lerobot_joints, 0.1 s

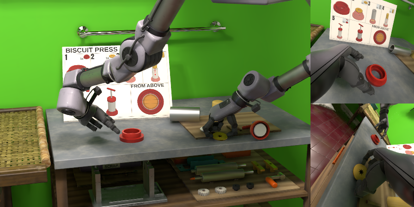R joints -42 15 97 -125 21 105, 201 -216 765, 16 -15 -98, 78 62 3, 30, tips 16 15 110, 24 77 110, 5 43 74, -11 40 66, -27 38 59. L joints 30 -7 41 53 -70 -36, 492 3 811, -47 -56 -68, -79 62 4, 94, tips 15 9 124, 25 -98 127, 5 -102 125, -11 -40 66, -27 -38 60. Torso joints 570. Base. Camera -571 1296 1349, 55 -79 -27, -83 -56 -1
{"right_j1.pos": -41.9, "right_j2.pos": 15.1, "right_j3.pos": 96.7, "right_j4.pos": -125.4, "right_j5.pos": 20.8, "right_j6.pos": 105.3, "right_grip.pos": 32, "right_thumb_x.pos": 15.7, "right_thumb_y.pos": 14.9, "right_thumb_z.pos": 109.7, "right_index_x.pos": 23.6, "right_index_y.pos": 77.0, "right_index_z.pos": 110.5, "right_middle_x.pos": 5.0, "right_middle_y.pos": 43.4, "right_middle_z.pos": 74.4, "right_ring_x.pos": -11.3, "right_ring_y.pos": 39.9, "right_ring_z.pos": 66.4, "right_little_x.pos": -27.0, "right_little_y.pos": 37.5, "right_little_z.pos": 59.4, "left_j1.pos": 30.4, "left_j2.pos": -6.9, "left_j3.pos": 41.0, "left_j4.pos": 53.0, "left_j5.pos": -69.8, "left_j6.pos": -36.4, "left_grip.pos": 98, "left_thumb_x.pos": 14.9, "left_thumb_y.pos": 8.8, "left_thumb_z.pos": 124.0, "left_index_x.pos": 25.1, "left_index_y.pos": -98.0, "left_index_z.pos": 126.7, "left_middle_x.pos": 5.0, "left_middle_y.pos": -102.4, "left_middle_z.pos": 125.3, "left_ring_x.pos": -11.3, "left_ring_y.pos": -40.1, "left_ring_z.pos": 66.1, "left_little_x.pos": -27.0, "left_little_y.pos": -37.6, "left_little_z.pos": 59.6, "t1.pos": 570.1, "forward.pos": 0.0, "left.pos": 0.0, "turn_left.pos": 0.0}

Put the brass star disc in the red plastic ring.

{"right_j1.pos": -41.6, "right_j2.pos": 14.7, "right_j3.pos": 95.8, "right_j4.pos": -124.3, "right_j5.pos": 20.5, "right_j6.pos": 103.7, "right_grip.pos": 14, "right_thumb_x.pos": 15.6, "right_thumb_y.pos": 20.3, "right_thumb_z.pos": 109.0, "right_index_x.pos": 23.2, "right_index_y.pos": 72.3, "right_index_z.pos": 110.3, "right_middle_x.pos": 5.0, "right_middle_y.pos": 43.5, "right_middle_z.pos": 74.5, "right_ring_x.pos": -11.3, "right_ring_y.pos": 39.9, "right_ring_z.pos": 66.5, "right_little_x.pos": -27.0, "right_little_y.pos": 37.5, "right_little_z.pos": 59.4, "left_j1.pos": 30.4, "left_j2.pos": -6.9, "left_j3.pos": 40.9, "left_j4.pos": 53.0, "left_j5.pos": -69.8, "left_j6.pos": -36.5, "left_grip.pos": 98, "left_thumb_x.pos": 15.1, "left_thumb_y.pos": 8.9, "left_thumb_z.pos": 123.8, "left_index_x.pos": 25.7, "left_index_y.pos": -102.3, "left_index_z.pos": 125.2, "left_middle_x.pos": 5.0, "left_middle_y.pos": -102.0, "left_middle_z.pos": 125.3, "left_ring_x.pos": -11.3, "left_ring_y.pos": -40.1, "left_ring_z.pos": 66.9, "left_little_x.pos": -27.0, "left_little_y.pos": -38.3, "left_little_z.pos": 59.7, "t1.pos": 570.1, "forward.pos": 0.0, "left.pos": 0.0, "turn_left.pos": 0.0}
